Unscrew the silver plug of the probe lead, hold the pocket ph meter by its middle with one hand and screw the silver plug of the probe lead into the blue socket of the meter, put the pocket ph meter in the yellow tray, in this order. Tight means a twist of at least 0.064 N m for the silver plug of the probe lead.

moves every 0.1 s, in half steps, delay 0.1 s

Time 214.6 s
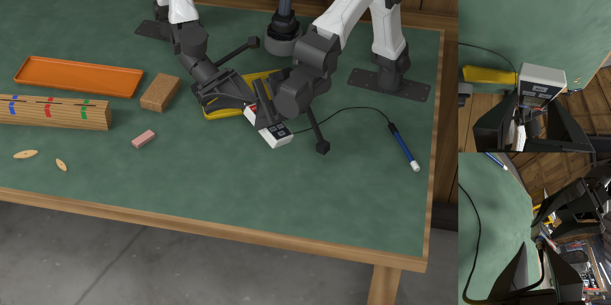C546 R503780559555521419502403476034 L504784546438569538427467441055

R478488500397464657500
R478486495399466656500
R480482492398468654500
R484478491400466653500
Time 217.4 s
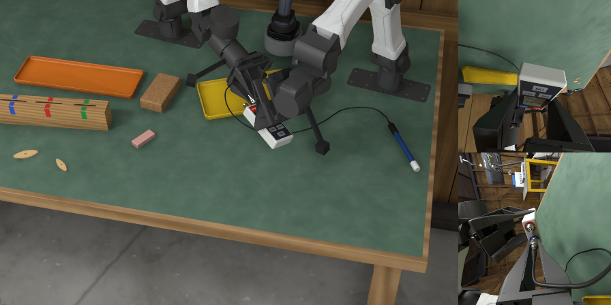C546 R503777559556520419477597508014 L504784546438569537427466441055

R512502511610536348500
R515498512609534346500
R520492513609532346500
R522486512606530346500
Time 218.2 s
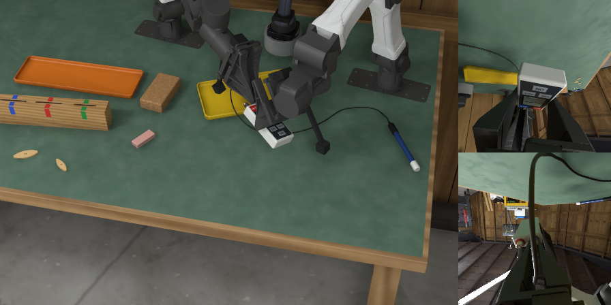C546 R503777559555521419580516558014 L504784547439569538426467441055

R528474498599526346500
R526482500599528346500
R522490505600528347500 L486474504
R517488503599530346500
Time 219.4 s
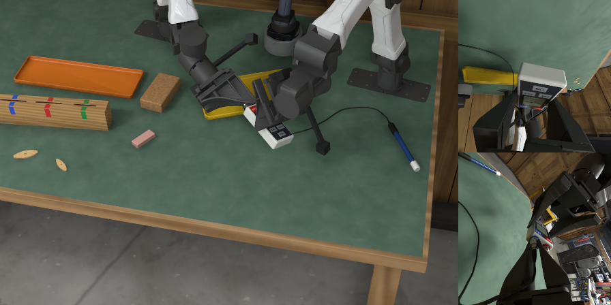C546 R503779558555522420479410462015 L504784546438569537427466441055

hold
hold
R503512505501498502500
R503504505481490529500
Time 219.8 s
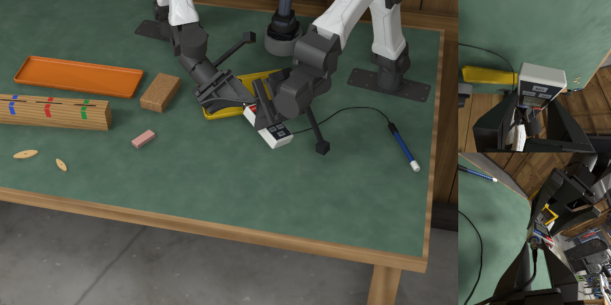C546 R503779558555521419472413458026 L504784546438569538427466441055

R502498506455478563508
R496498508430468601500
R488496508411462631500
R484484506401460647500
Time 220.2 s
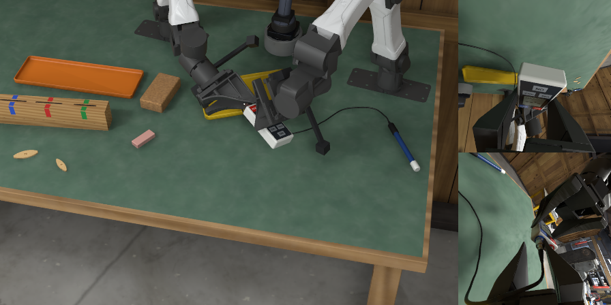C546 R503780559556522420494405470034 L504784546438569538427467441055

R482482505396460655500
R480482499395462656500
R479484494396466655500
R483484492398466654500
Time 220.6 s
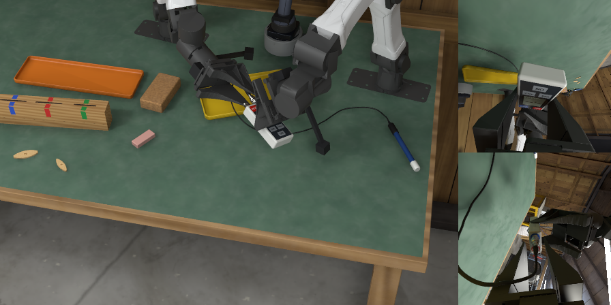C546 R501778560555520419553417516034 L504784546438569538427467441055

R486482493398466654500
R481488496401466654500
R476490499401466654500
R477478498397468652500
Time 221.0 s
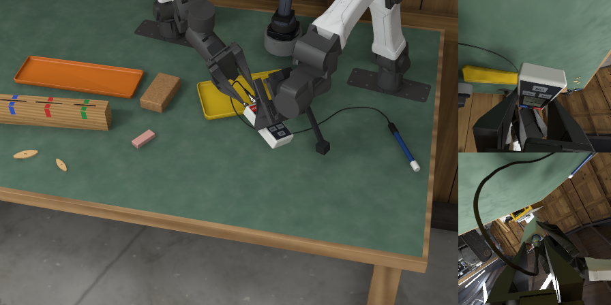C546 R501778560556521420583477551034 L504784546438569538427467441055

R479470494393470650500
R487482494396470651500
R493494490399468651500
R501490490396468651500
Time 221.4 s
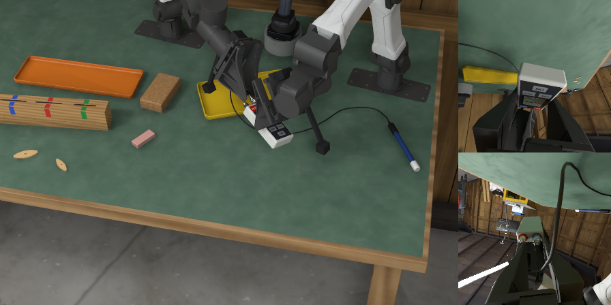C546 R500776560555520419565550557034 L504784546438569538427467441055

R505488489395466649500
R508494494398468649500
R512498499401468644500
R512498499409468630500
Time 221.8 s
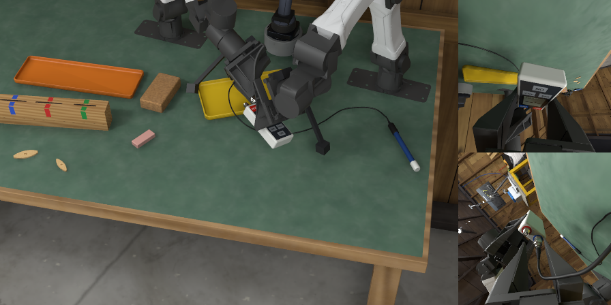C546 R501776559556520419511595531034 L504784546438569538427467441055

R510502501421470612492
R504510502445476580500
R499518503467484551474
R498514504483490528500
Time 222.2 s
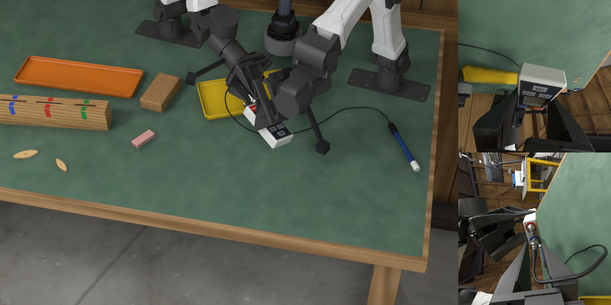C546 R502778559556521420463593499016 L504784546438569538427467441055

hold
hold
hold
R497514502499498503500
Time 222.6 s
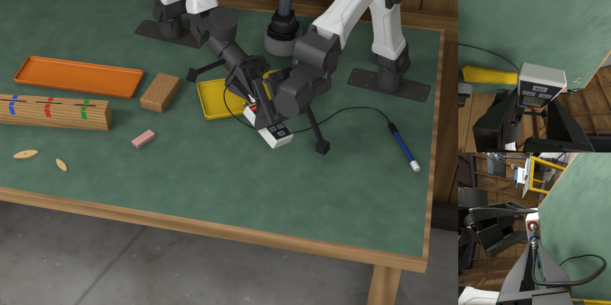C546 R502777559556521420456590493014 L504784546438569538427467441055

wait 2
R497502499517508475500
R499494496536516445500
R502494499557524412500
R503498501576530387500
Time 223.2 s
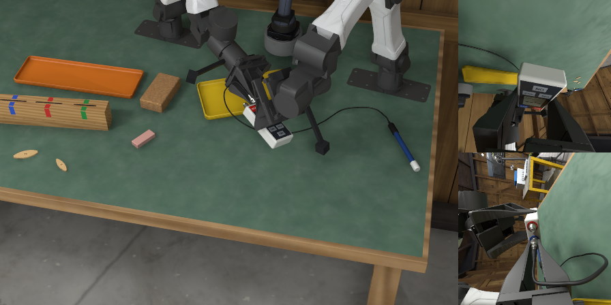C546 R503777559556521420463593498014 L504784546438569538427466441055

R504498502586532376500
R507498503590530371500
R511496505590530371500
R514492507588528372500
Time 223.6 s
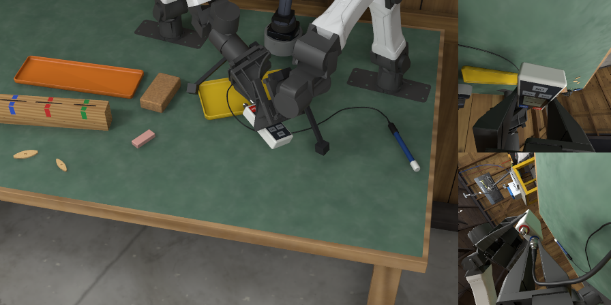C546 R502777559556520419512594531014 L504784546438569537427466441055

R518488509586526373500
R518486509586524373500
R521482510585522374500
R522480507584522373500
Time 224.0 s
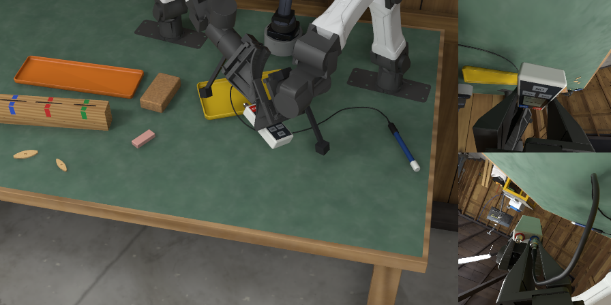C546 R502777559555520419559559555014 L504784546438569538426466441055

R522488507584522377500
R522496505584522380500
R519490500575520388500
R514484493562518399500
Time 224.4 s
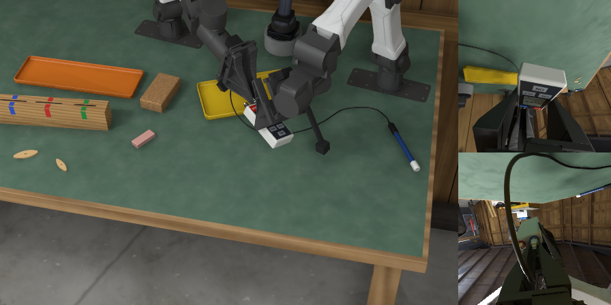C546 R503777559555520419582504557014 L504784547439569538426467441055

R509486489
R506490487527510451500
hold
hold
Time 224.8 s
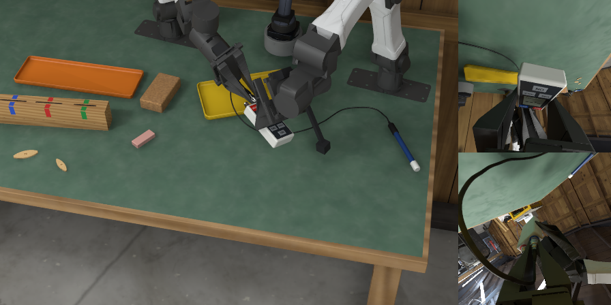C546 R503778559556520419582468548014 L505784547439569539426468440055

R509488492518506466500
R512490497532510447500
R512498499547514430500
R509506503553516421500
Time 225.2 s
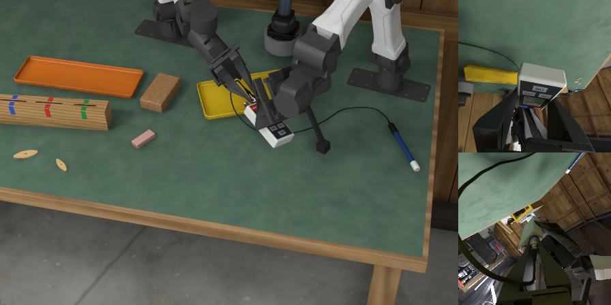C546 R503778559555520419579457543014 L505784547439569539426468440055

R507512503546512436500
R504516502532508455500
R502516503
R502516503
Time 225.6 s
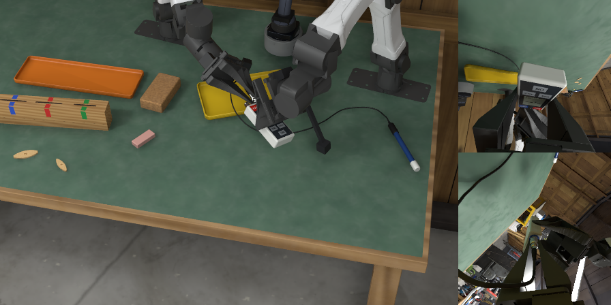C546 R503778558555521419568432529014 L505784547439569538426468440055

hold
hold
R505510504521504470500
R506504506533510449500
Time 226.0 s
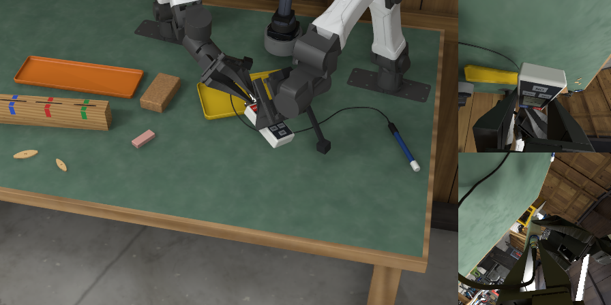C546 R503778558555521419566430527014 L505784547439569538426468440055

R505504504547514430500
R505504504553516421500
R505508504545514434500
R503514505534508454500
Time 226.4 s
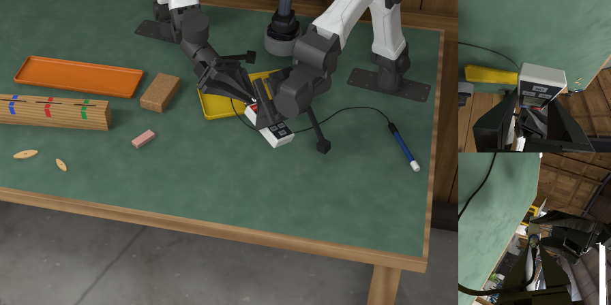C546 R502778558555521419550414511014 L505784547439569538426468440055

hold
R503514505512502482500
hold
hold
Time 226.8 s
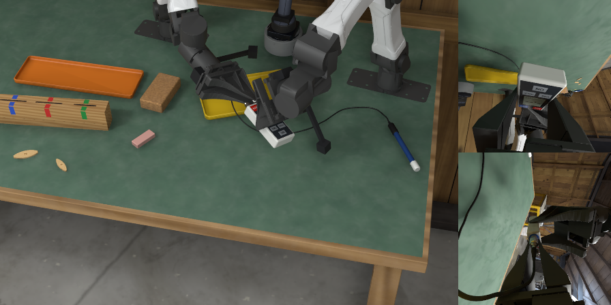C546 R502778558555522419539408502014 L505784547439569538426468440055

hold
hold
R505506504517504472500
R505500504532508450500
R504498502545514430500
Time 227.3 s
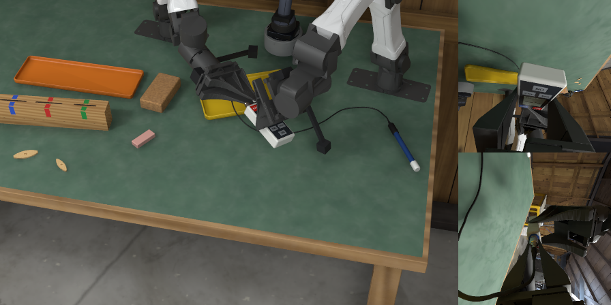C546 R502778558555521419537407501014 L505784547439569539426468440055

R504500502552516420500
R505506504544514432500
R506510506533508452500
R506510506520504472500
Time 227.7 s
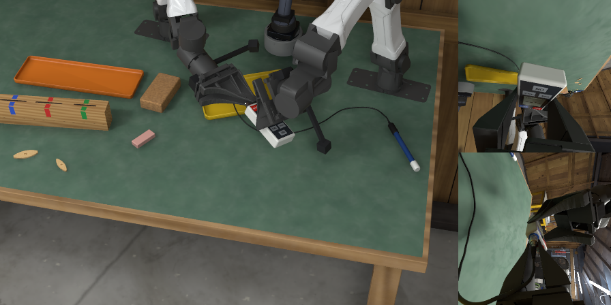C546 R502779558555522419513402483013 L505784547439569539426469440055

hold
hold
hold
R509502506516500473500
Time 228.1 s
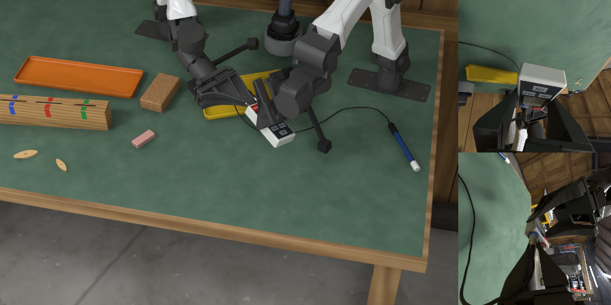C546 R502779558553522418504403476004 L506784547440570539426470440055

R508498504523504458500
R506498506523504458500
R506498506517502465500
hold
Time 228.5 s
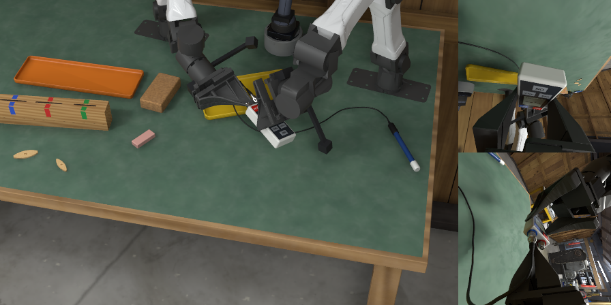C546 R501779557553522418494405470000 L505784547439570539426469440055

hold
R500500500498500504500 L500500500500500500500
R499500506497498507500
R495498518496496508500
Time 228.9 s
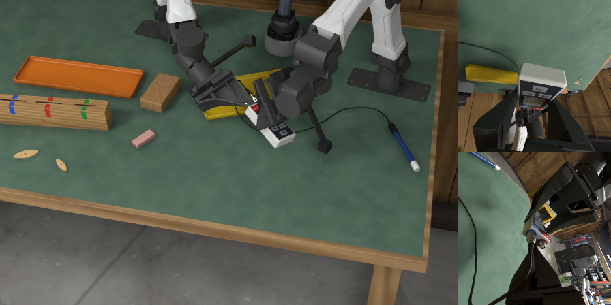C546 R501779557553522418486407465000 L505784547439569539426469440055

R492498527497494509534
R490500533496494512500
R494496530489490519500
R497476514471486536500
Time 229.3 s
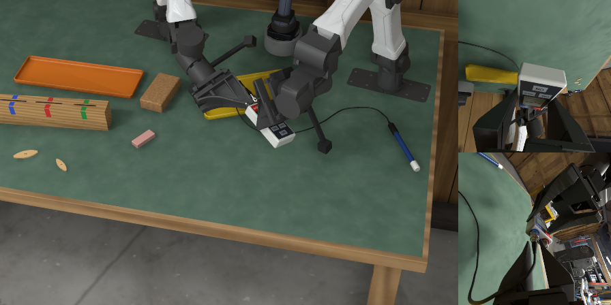C546 R500781559553524419490407465030 L505784547439569539426469440055

R502468503452478558500
R508478502436470588500
R510480501423464608500
R507478496413464622500
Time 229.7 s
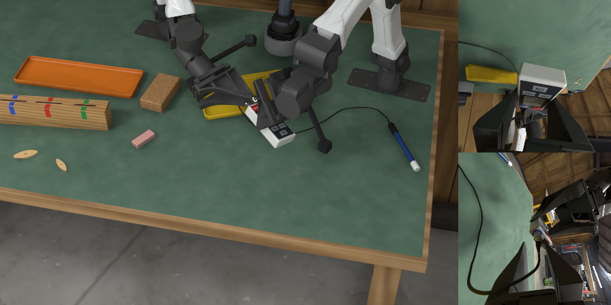C546 R500780561554523419508403477034 L505784547439569539426469440055

R499478496412466628500
R501482497412466628500
R499484498418470622500
R498484497424474610500
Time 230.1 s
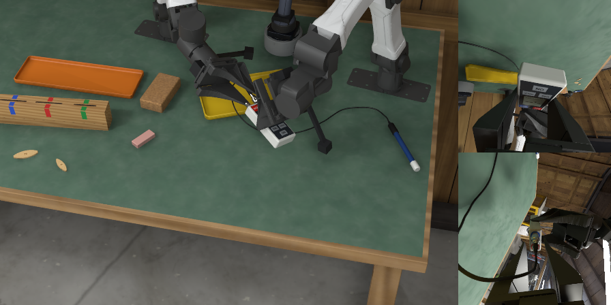C546 R502777560555521420554418516034 L506784547439569539426469440055

R499480498437478590500
R502474499
R504470499471492536500
R503468498482496517500
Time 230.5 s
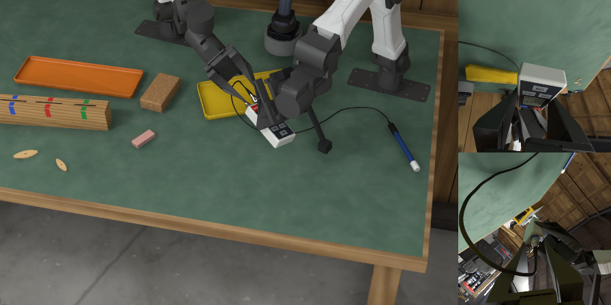C546 R502778561556522420578455543034 L506784547439569539426469440055

hold
hold
hold
R503484491497500502500
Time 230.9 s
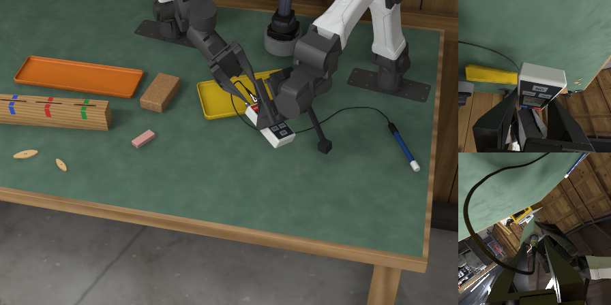C546 R503778562556522420580462546034 L506784547439569539426469440055

R506492484499500503500
R512490478497500499500
R518486473494500499496
R519492475
hold
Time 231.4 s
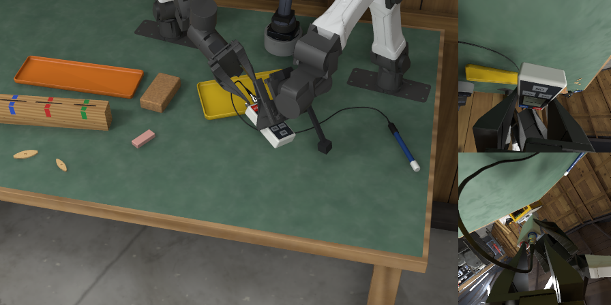C546 R503776560556521420580463547031 L506784547439569539426469440055

R515490483496500498500
R512486485
hold
R508488487496502498470
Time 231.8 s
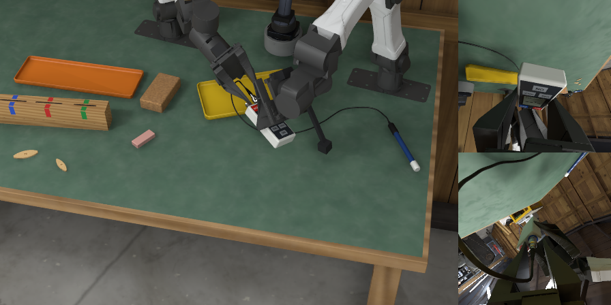C546 R504777559557521420580462547030 L506784547439569539426469440055

hold
hold
hold
hold
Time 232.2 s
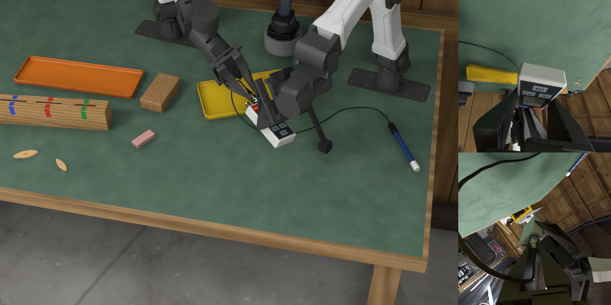C546 R504777559556522420581463546014 L506784547440570539426470440055

hold
R515482490510502475500
R517482493526506452500
R514494500543512431500
R511508505553516421500
R508514504546514436500
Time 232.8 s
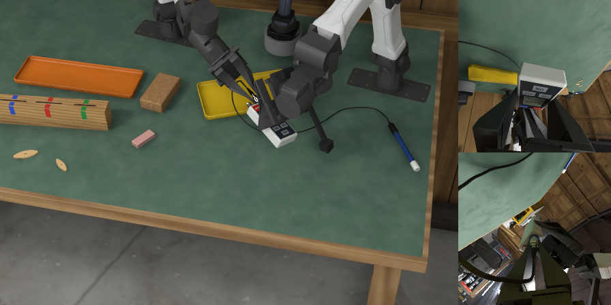C546 R504778559556522420576449539014 L507785548441570539426471439055

R505518504534510454500
R503518505522506471500
hold
hold
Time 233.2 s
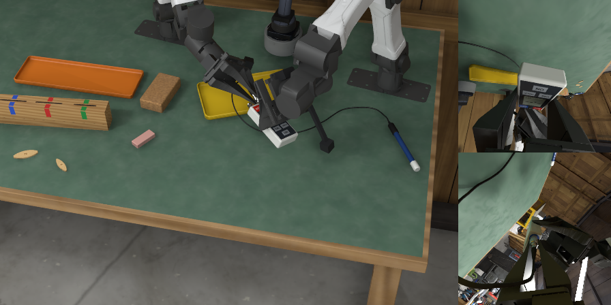C546 R504778559556522420566431528014 L507785547441571539426472439055

R503516505509500492512
hold
hold
hold
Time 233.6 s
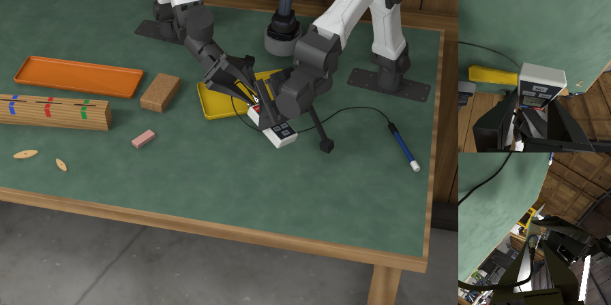C546 R504778559556522420565428526026 L507785547441571539426471440055

R496514512502498503500
R485510529494494516500
R471508550487490530500
R455504570478486543500
R440494587469480559500
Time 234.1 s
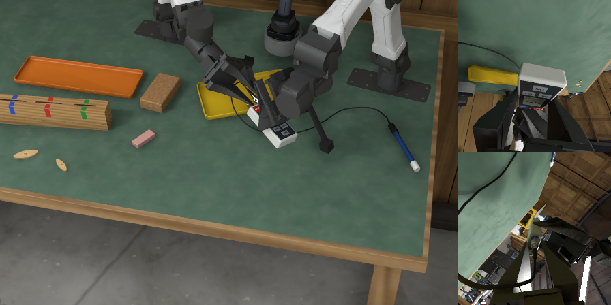C546 R504780560556523421567430527026 L507785547441571539426471440055

R428492598460476574500
R411508609462476588524
R393528621471478598500
R373536623488488594500
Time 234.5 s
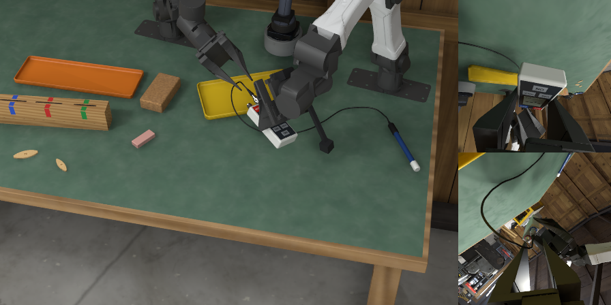C546 R496775572556523420578454542041 L507785547441571539426471440055

R349528612513502580500
R332526602533518564500
R324530597554528548500
R327528590565536536500 L496502498501486497500
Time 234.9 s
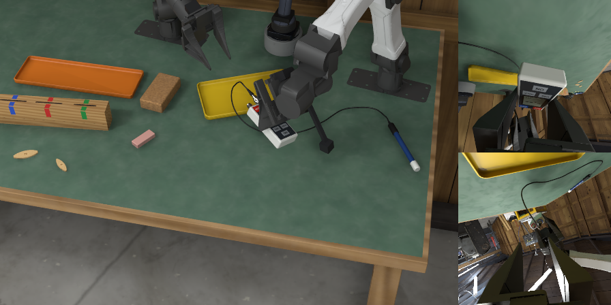C546 R479772585548532418588487546050 L507785547441571539426471440055

R326528584574542528500 L505518497504462485500
R323528581578548523500 L507526507508432476500
R317526578578552523500 L500518526512406475500
R323522569574552521500 L485496543509390482500
